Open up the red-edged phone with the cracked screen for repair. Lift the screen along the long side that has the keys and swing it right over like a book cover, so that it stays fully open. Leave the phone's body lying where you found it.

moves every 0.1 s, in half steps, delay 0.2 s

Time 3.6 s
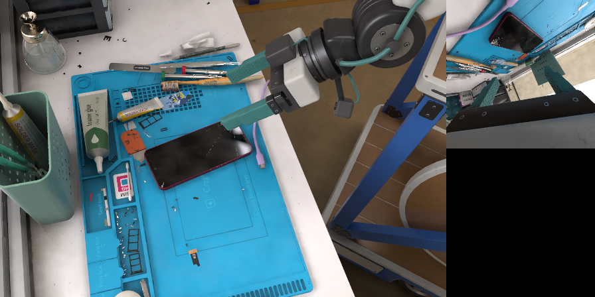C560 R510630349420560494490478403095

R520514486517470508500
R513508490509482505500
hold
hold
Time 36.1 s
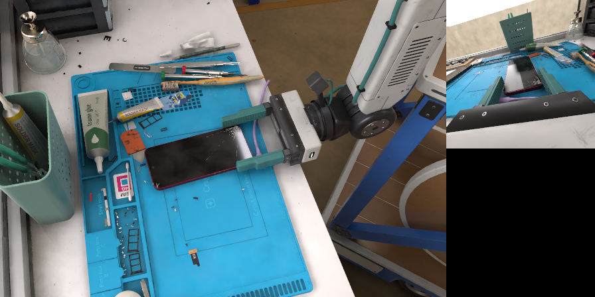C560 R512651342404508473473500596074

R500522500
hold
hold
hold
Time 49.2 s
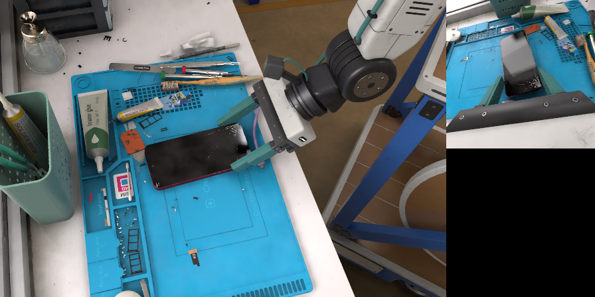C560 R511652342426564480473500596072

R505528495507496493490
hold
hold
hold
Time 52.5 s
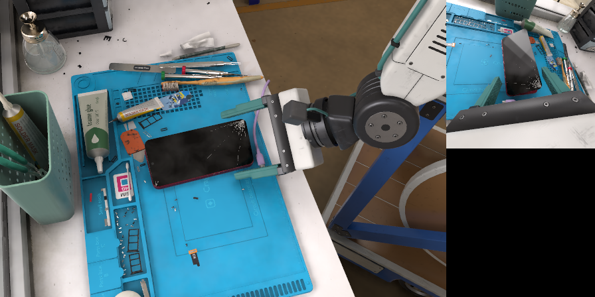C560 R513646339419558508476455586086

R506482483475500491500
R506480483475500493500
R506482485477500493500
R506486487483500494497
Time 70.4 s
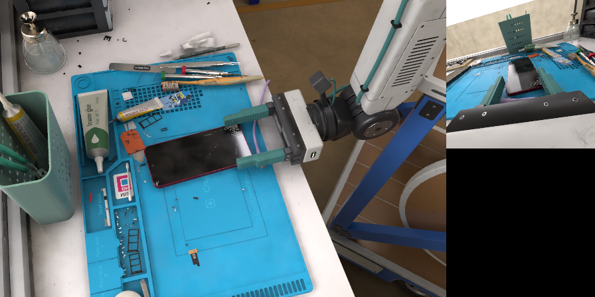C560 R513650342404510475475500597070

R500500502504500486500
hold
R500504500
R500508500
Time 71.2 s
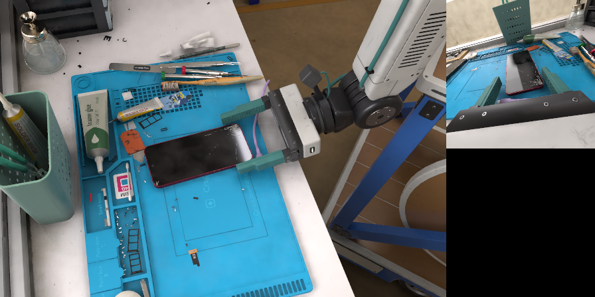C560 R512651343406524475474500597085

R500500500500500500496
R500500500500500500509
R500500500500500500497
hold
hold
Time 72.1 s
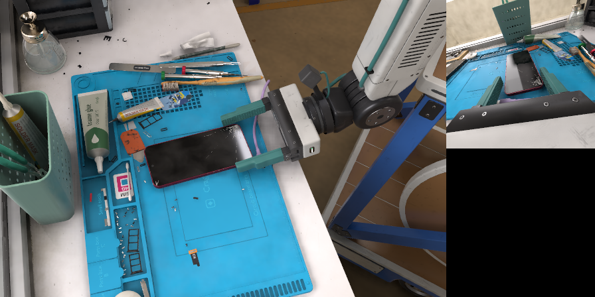C560 R512651343406524475474500597079

R500500500500500500497
hold
hold
R500500500500500500496
R500500500500500500509
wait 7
R500498498
R500496498
hold
hold
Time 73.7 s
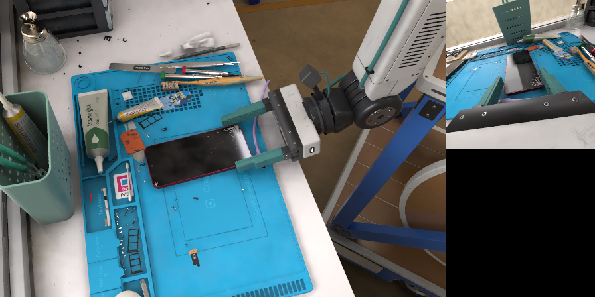C560 R512651342406524475474500597076

R500500502500500500497
hold
R500500500
R500500498500500500509
hold
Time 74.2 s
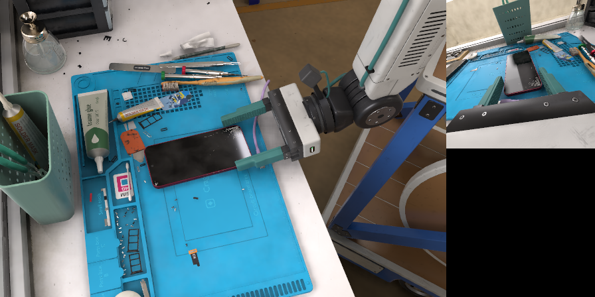C560 R512651342406524475474500597075

R500500500500500500497
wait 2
R500502500500500500509
R500502500500500502500
R502504502499502508500
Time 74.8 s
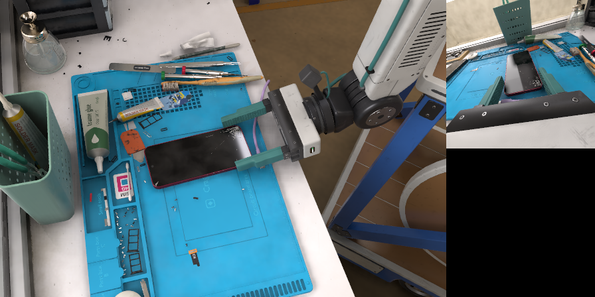C560 R512651342406524475474500597073

R502504502496502516500
R502504502496504520500
R502504502496506518509
R502504500499506510500
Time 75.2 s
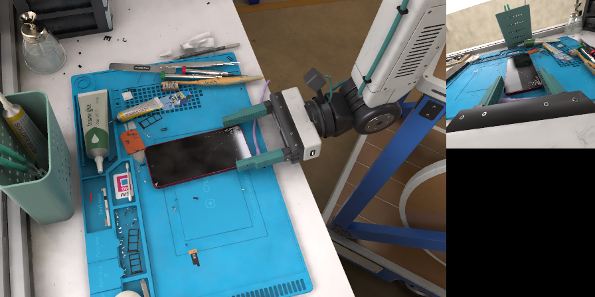C560 R513651342404515475475500597074

R502504500500506502509
R500506498
R502508498500502498509
hold
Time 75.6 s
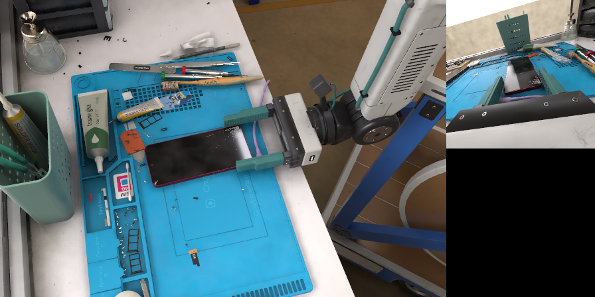C560 R513651343403507478478500598074

hold
R500512500503498494500
R498518500505498493500
R498522500507498491500
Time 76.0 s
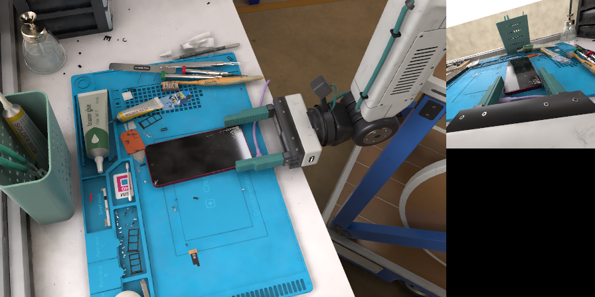C560 R513651343403507479479500598074

R498526500
R498528498509498491500
hold
R498530498
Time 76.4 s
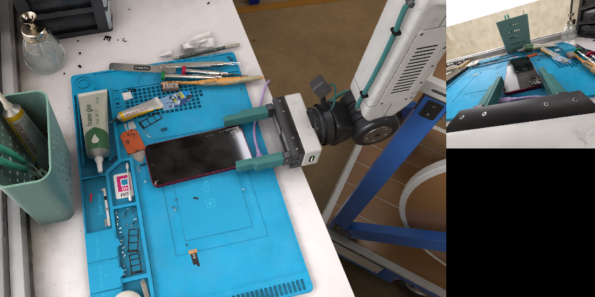C560 R513651343403507478478500598074

hold
hold
R498530498509500489490
hold
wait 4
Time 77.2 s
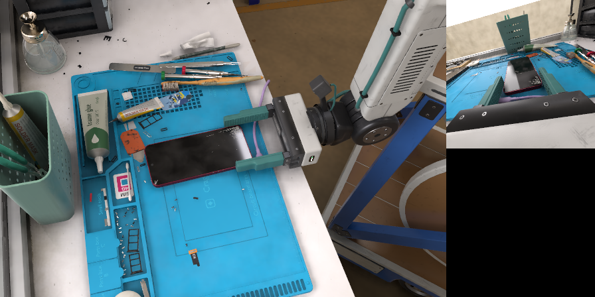C560 R513651343403507478478500598074

hold
R499528496
hold
R501528494
R501528492
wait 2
R501528492510500487500
R501528492510500483500
R501528492510498481500
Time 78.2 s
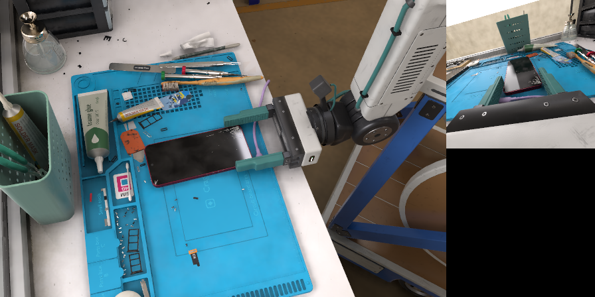C560 R513651343403507478478499598073

R501530492511498479500
R501530492511498479500
R501530492511498479500
R501530492511498477500
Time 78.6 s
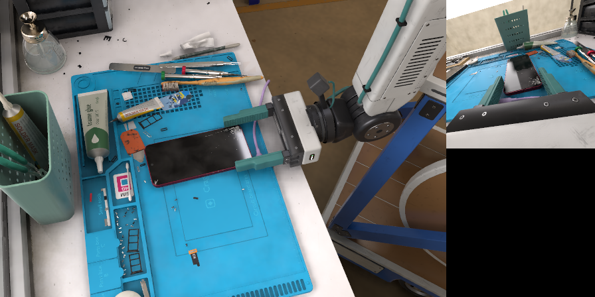C560 R512651342403514478478500598073

R501528492511498475500
R503528492511498475500
R503528492511498475500
R503528492511498473500
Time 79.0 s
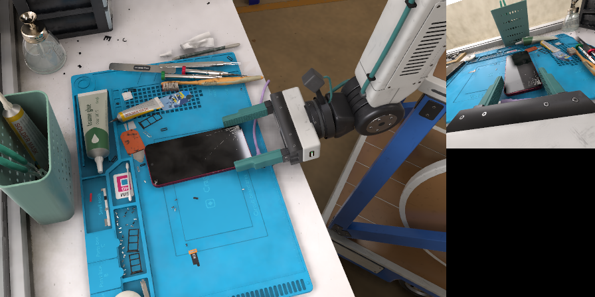C560 R512651342405523479478500598073

R505528491511498473500
R505528491511496473500
R505528493511496475500
R505528493
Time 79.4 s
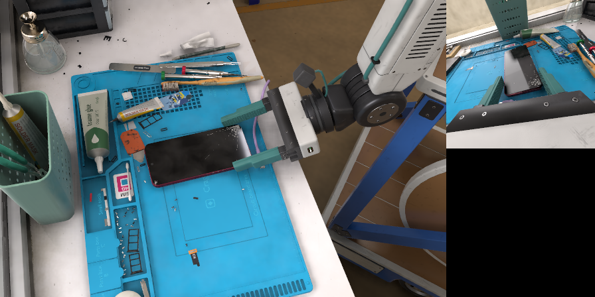C560 R512651342409536480478499598073

hold
hold
R503526494508500483505
R503524494511500473500
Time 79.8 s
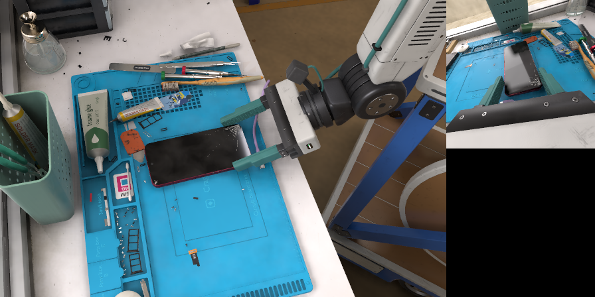C560 R512651342412543479477499597073

R500520496512500469500
R500516496510498471500
R500514498509498475500
R500510498507500479500
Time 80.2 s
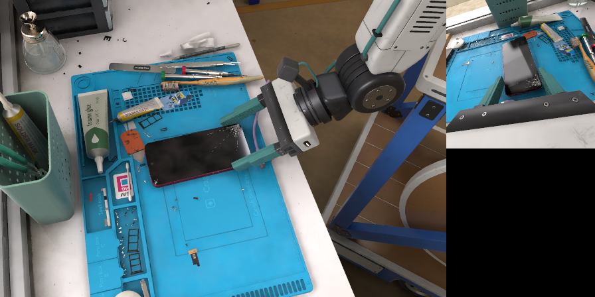C560 R512651342419555482477499597073

R498504498
R498500500502502496500
hold
R496500500
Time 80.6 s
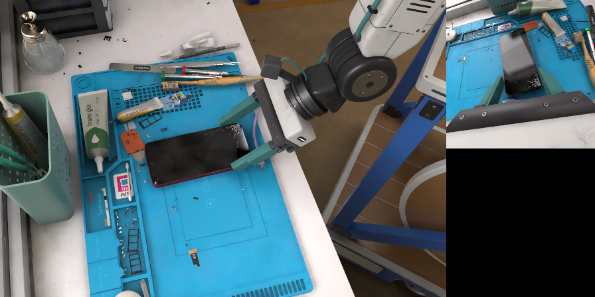C560 R512652342427567483476499597072

hold
hold
hold
hold
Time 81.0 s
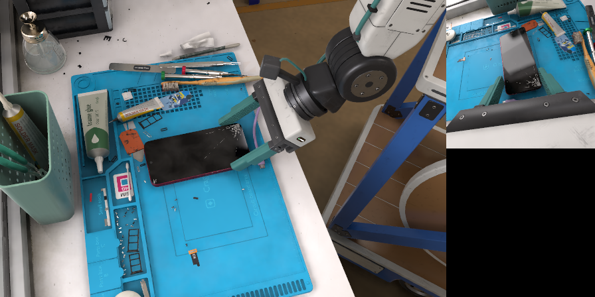C560 R512651342428567483477499597072

R498500502
hold
R498500502500502500500
hold
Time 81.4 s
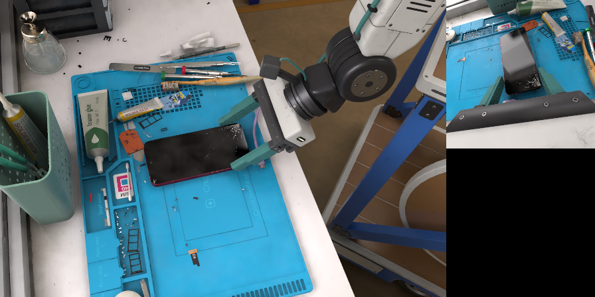C560 R512651342428567483477499597072

hold
hold
hold
hold
hold
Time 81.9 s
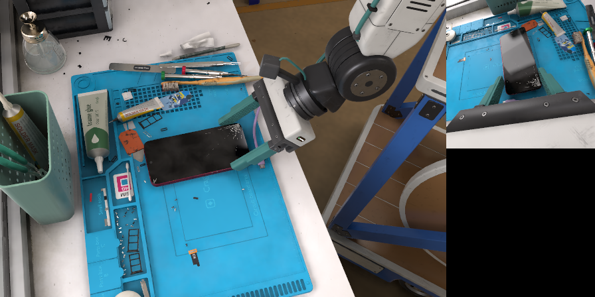C560 R512651342428567483477500597072

hold
R498502504500496500500
R497502508500490500500
R497502512502488500500
R494502513502484502500
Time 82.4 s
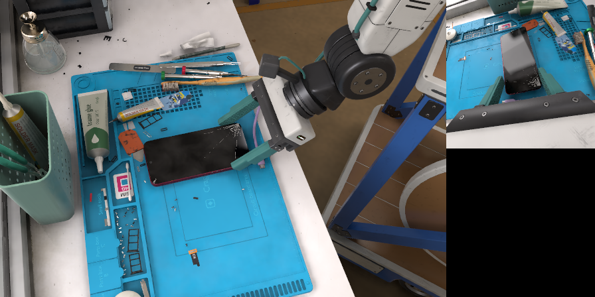C560 R512652342428567481474500597072

R492500513500482502500
R493500511500484500500
R495500507502488500500
R495502505502492500500
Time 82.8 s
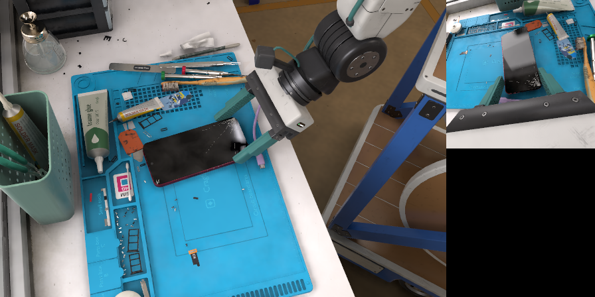C560 R511652345431567472462500593072

R496504501503494494500
R496506500508498487500
R496506500510500483500
R496508500510498481500
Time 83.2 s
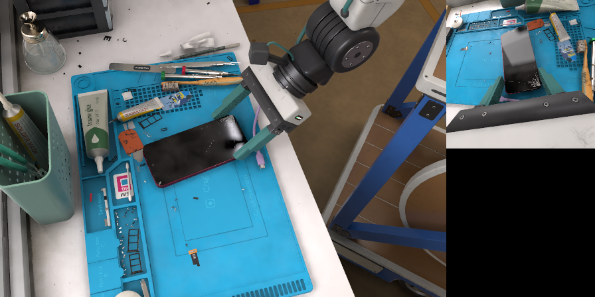C560 R511652346435570470458500591072

R496508500510498481500
R496506500508500485506
R496506500505498493500
hold
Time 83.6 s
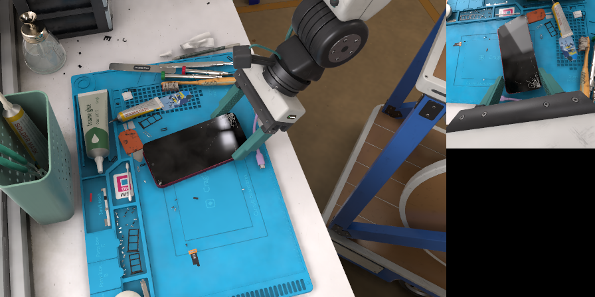C560 R511652346446580475458500591071

hold
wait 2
R498504500502500500509
R500502500
R500498498
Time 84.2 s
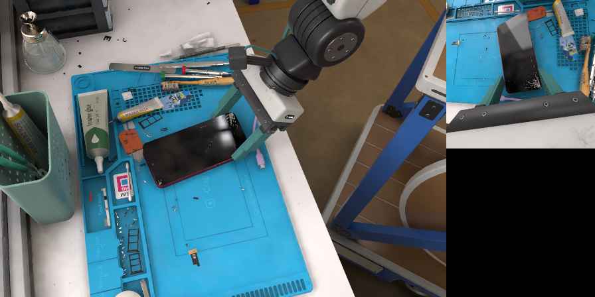C560 R511652346448582475457500590071

R500492496
R501486492
R503482490500498500509
R505480491500500500497
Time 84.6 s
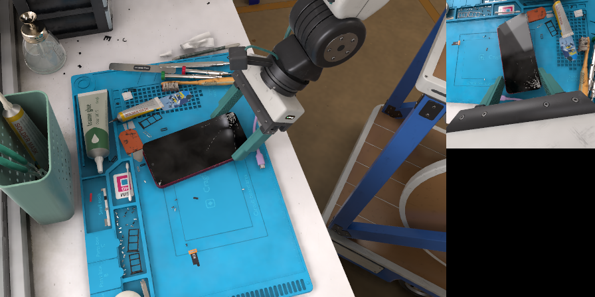C560 R511652346448582476458499591071

R505480491
R500506502
R497514508500498500509
R498506504
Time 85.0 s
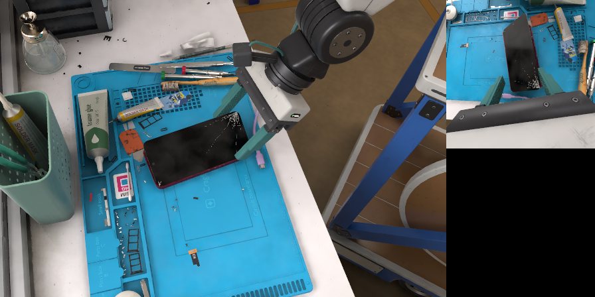C560 R512647343448582476458499591070

hold
hold
hold
R500500500500500500497
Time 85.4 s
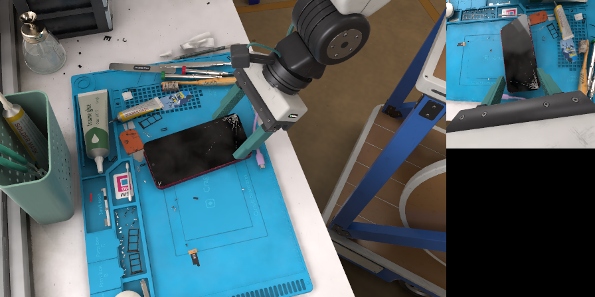C560 R511649344448582476457499590069

R502498498
R502492496
R505488493
R505484491
R506482487
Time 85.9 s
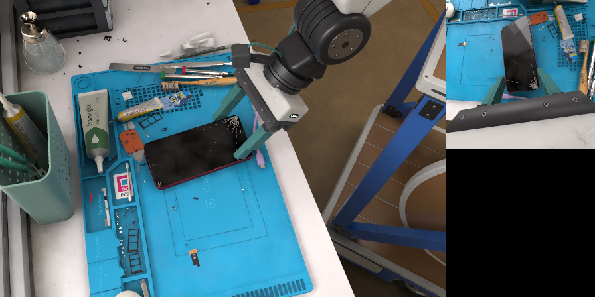C560 R512648344448582476457499590066

R508480483
R508480481
R508482481
R509484479
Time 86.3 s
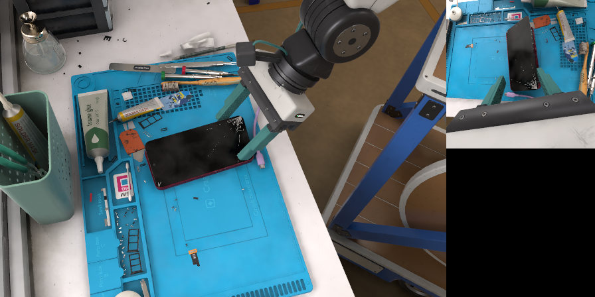C560 R513645342448582476457499590066

R511484479
R510488481
R508492485
R505496489
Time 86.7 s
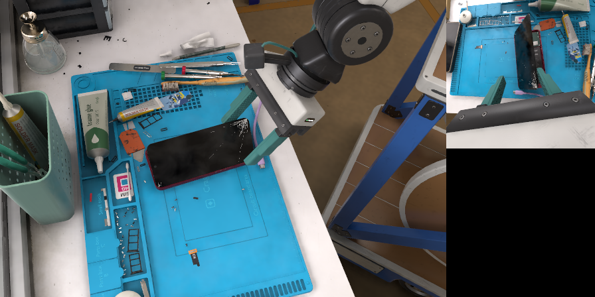C560 R515641337448582476457499590066

R503498494
hold
hold
R498496500500506500495
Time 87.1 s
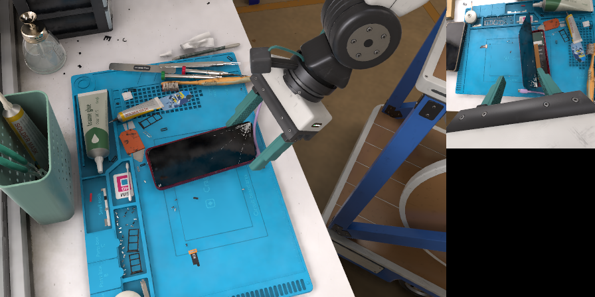C560 R516640335448582476457499590066

R498494500498510500500
R500494500498512500500
R500496502498512500500
R500496500500508500495
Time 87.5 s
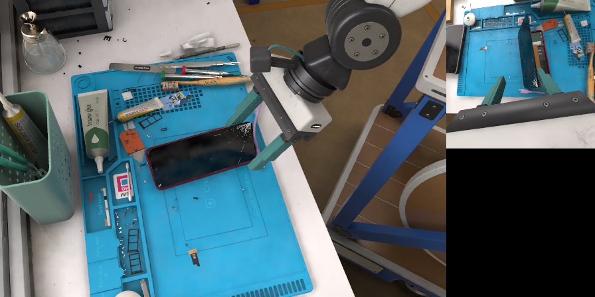C560 R516639334447582478460500592066

hold
R500500500500500500495
hold
R500500500500500500495
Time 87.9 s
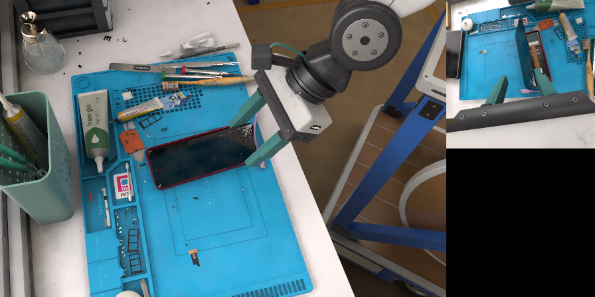C560 R516638334446582481466500594056

hold
R501498504500496500495
R503498508500490500500
R501498510500488500495
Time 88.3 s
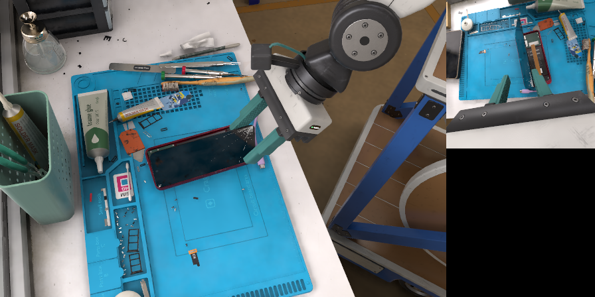C560 R516639335446582480466500594046

R501498512500488500500
R501500512500488500495
R501500510500490500500
R501500504500496500495
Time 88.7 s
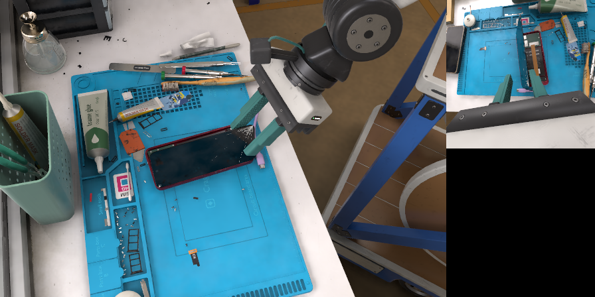C560 R516638337448582476458500591036

R502500500
R500500500500500500495
R500500500
R500500500500500500495
